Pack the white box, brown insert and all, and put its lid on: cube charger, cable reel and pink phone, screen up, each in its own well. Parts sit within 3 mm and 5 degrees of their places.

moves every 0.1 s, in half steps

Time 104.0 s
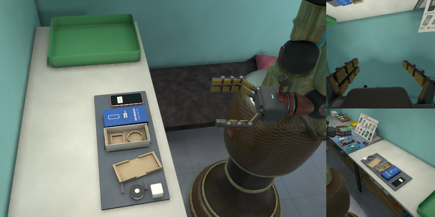C546 R543641395400507502498499400132e623548448

R501496503500500500460
R497502501495502497460
R491510500486504493460
R481524497472508485500
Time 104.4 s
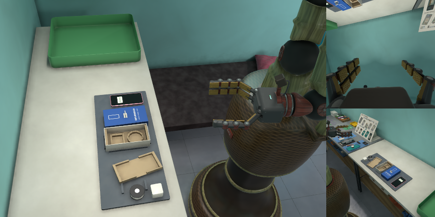C546 R541643394401511504495492400125e622548448

R470536493457514478460
R463546492447518473460
R462552492443522471460
R466552492440526472460
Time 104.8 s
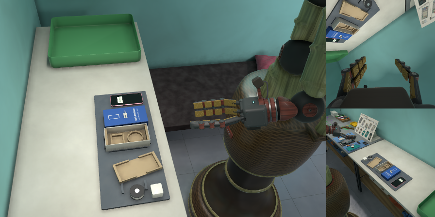C546 R533654392406533510476457413092e620549446

R466554492439528473464
R468554492441530474500
R470556493443532475500
R472556493444536478500
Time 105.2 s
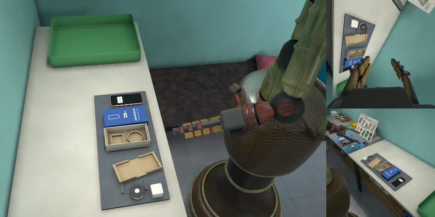C546 R525667389417555512448433447065e615551444

R474556493443538480500
R474558493445540481500
R476558494447542480500
R479558493449544481500
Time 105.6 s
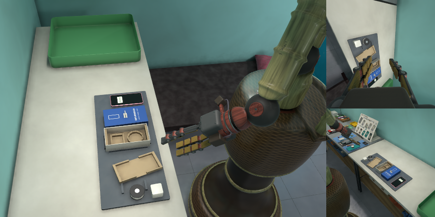C546 R519680387430571511428430496058e609554439

R480560494449546481500
R482562495451546482500
R483562498453548482500
R486562497455550483500
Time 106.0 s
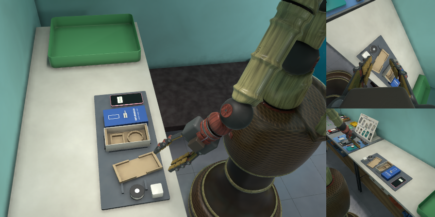C546 R515694386444583506428448546058e600559435

R486562497455552483500
R488564496457552483500
R488564496459552483500
R492564498461552484500
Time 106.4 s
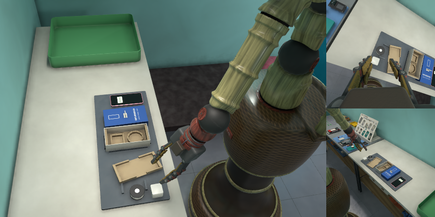C546 R512709384456590498449477583058e591565432

R494560499464550483500
R496548500471540487500
R496536500478530491500
R499522502488520494500
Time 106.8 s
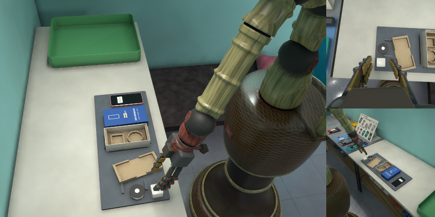C546 R510720384464593491474499597058e584571430

R503512504493512496500
R502502501
hold
hold
hold
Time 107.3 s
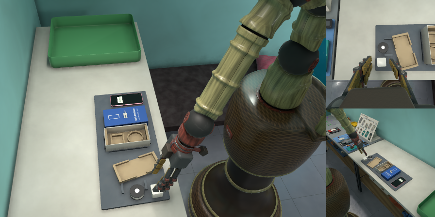C546 R510721383464593491477501597058e583572429

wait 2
R503496504
R504494505
hold
R501494503
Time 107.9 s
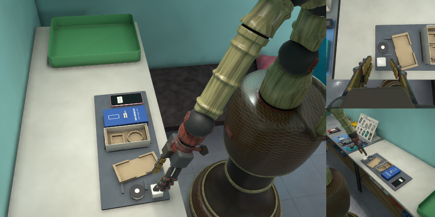C546 R510721384464593491477501597058e583572430

R501496503
hold
hold
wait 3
R501504503
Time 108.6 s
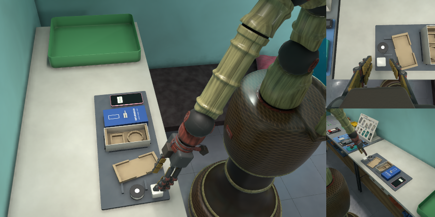C546 R510721384464593491477501597058e583572430

R501514503
R503528504
R503540504501502498500
R502544505
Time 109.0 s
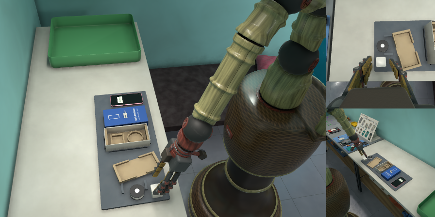C546 R510728384465593492478500598058e581576428

R503542504
R504534505
R503522504
R501510503
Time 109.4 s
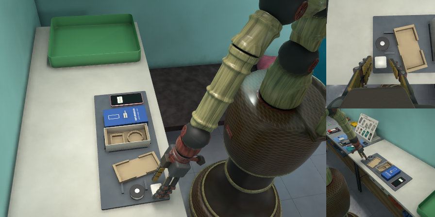C546 R510735384465593492478500598058e579583427

R503506504
hold
hold
hold
R502496501500500500477
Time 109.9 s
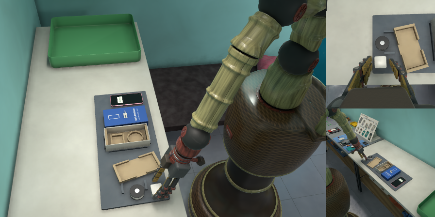C546 R510736384465593492478500598058e579584427

hold
hold
hold
hold
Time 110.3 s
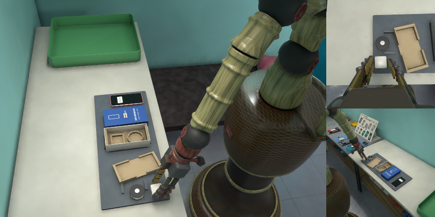C546 R510736384465593492478500598044e579584426

hold
hold
hold
R501498503500500500495
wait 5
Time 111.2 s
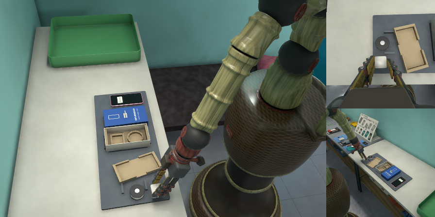C546 R510736384465593492478500598039e579584426

hold
R500482504
R497466510
R479452532501500498500
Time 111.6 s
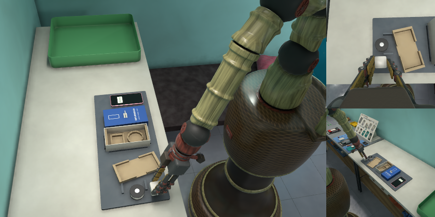C546 R509732385465593492478500597039e579581427

R462452561504502497500
R445458580504502497500
R439468588
R438476590503502499500
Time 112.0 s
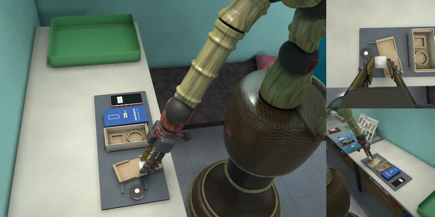C546 R497724402467594493478499598039e572572434

R440480591
R437484591503502499500
R437486591
R436492593502502501500
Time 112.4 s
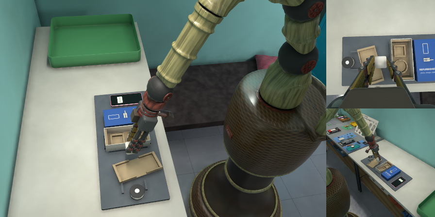C546 R484722422468595495480498598039e561569442

R437496591499502502500
R440504586498502504500
R448512575497500505500
R468526549
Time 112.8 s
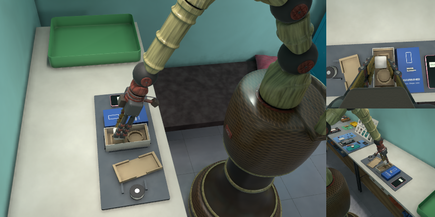C546 R471724438466594493481500598039e552571452

R488532523498500504500
R501528507
R502512501
R502502501
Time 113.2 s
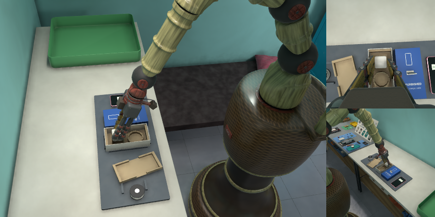C546 R470729440465593493481500598039e549576453

hold
hold
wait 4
R502500501
R502504501
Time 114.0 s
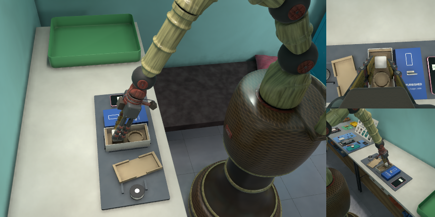C546 R470730440465593493481500598039e549576453

R502508501
R502510501499498502500e485514499
R502512501e485516499
R503512504e487516498
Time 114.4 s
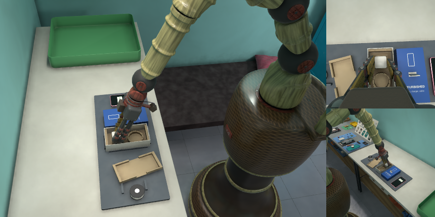C546 R470733439465593492480500598039e547578453

R504510502e487514498
R502506501e488512496
R503502504e490508497
R503500504500500500510e492508498
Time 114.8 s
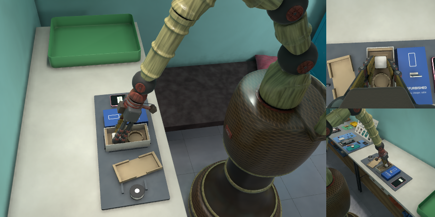C546 R470735439465593492480500598039e546579453

R503498504500500500508e492506498
R504498502e492504498
Re492504498
hold
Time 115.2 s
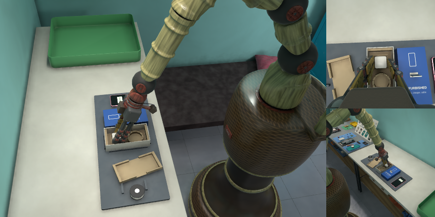C546 R470735439465593493480500598047e546579453

hold
hold
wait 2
R503482504
R504460502
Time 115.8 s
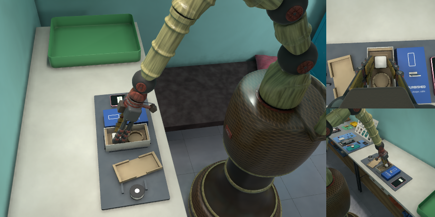C546 R470734439465593493480500598047e547579453

R503430499500498500500
R505416494501494498519
R512432472504480497500
R522466448507466495500
